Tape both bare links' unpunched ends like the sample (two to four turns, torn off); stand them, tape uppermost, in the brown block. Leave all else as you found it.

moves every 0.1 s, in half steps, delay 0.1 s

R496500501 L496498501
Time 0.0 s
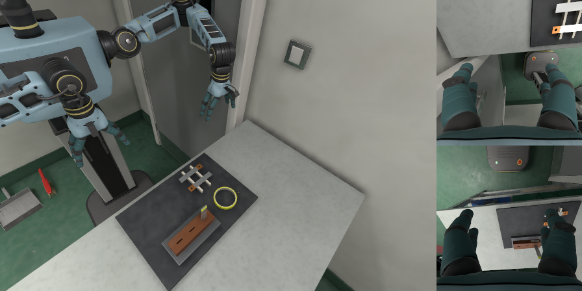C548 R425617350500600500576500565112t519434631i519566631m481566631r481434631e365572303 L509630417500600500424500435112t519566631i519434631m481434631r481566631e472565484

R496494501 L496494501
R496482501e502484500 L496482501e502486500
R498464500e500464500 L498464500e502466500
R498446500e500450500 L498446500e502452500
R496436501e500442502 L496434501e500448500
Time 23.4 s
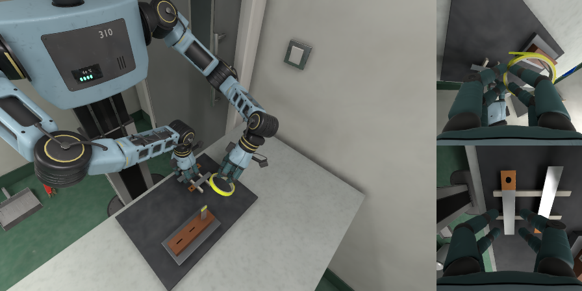C548 R480670367500600500572500431032t519476630i519524631m481524631r481476631e428588318 L515647349458587476488468406000t518506630i519490630m481488631r481505630e509605433

R503516506 Lt502481490i498533476m498532481r498471480
R498516502 Li498533476m498532481r498471480
R496514501 Li498533476m498532481r498471480
Li498533476m498532481r498471480
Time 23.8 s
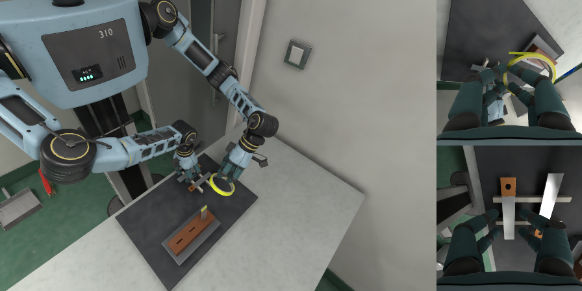C548 R481672368500600500572500431032t519476630i519524631m481524631r481476631e428590320 L516647349458587476488468406001t518507630i519490630m481488631r481505630e509605433

Li498533476m498532481r498471480
Li498533475m498532481r498471480
Li498533475m498532481r498471480
Li498533475m498532481r498471480
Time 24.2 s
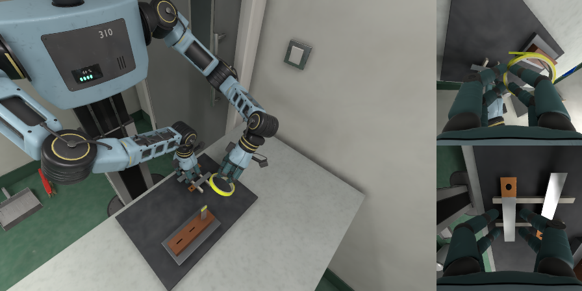C548 R481673368500600500572500431032t519476630i519524631m481524631r481476631e428590320 L516647349458587476488468406001t518507630i519490630m481488631r481505630e509605433

Rt500504500i500496500m500496500r500503500 Li498533476m498532481r498471480
Rt500504499i500492498m500492498r500508498 Li498533476m498532481r498471480
Rt500503500i500497500m500497500r500503500 Li498533476m498532482r498471480
Rt500506499i500490498m500491498r500510498 Li498533476m498532482r498471480
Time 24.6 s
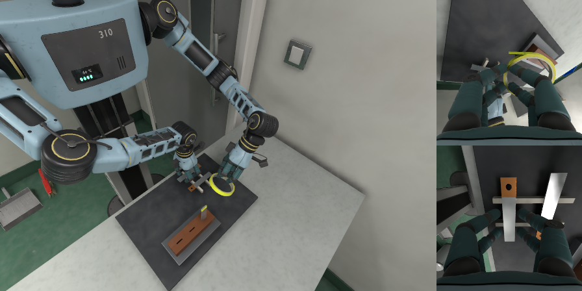C548 R481673368500600500572500431024t519479630i519519630m481519630r481481630e428590320 L516647349458587476488468406001t518507630i519490630m481488631r481505630e509605433

Rt500500501i500501501m500501501r500499501 Li498533476m498532481r498471480
Rt500504499i500493498m500493498r500507498 Li498533476m498532481r498471480
Rt500499501i500500501m500501501r500499501 Li498533476m498532481r498471480
Rt500503500i500495499m500495499r500505499 Li498533476m498532481r498471480
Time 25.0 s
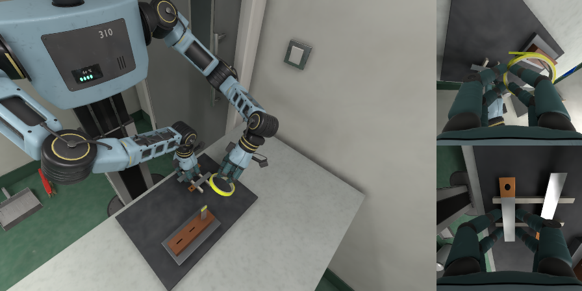C548 R481673368500600500572500431018t519482630i519516630m481517630r481483630e428590320 L516647349458587476488468406001t518507630i519490630m481488632r481505630e509605433

Rt500505498i500491497m500491497r500509497 Li498533476m498532481r498471480
Lt501481489i498533476m498532481r498471480
Rt500505498i500491497m500491497r500509497 Li498533476m498532481r498471480
Rt500509497i500486494m500486494r500515494 Li498533476m498532481r498471480
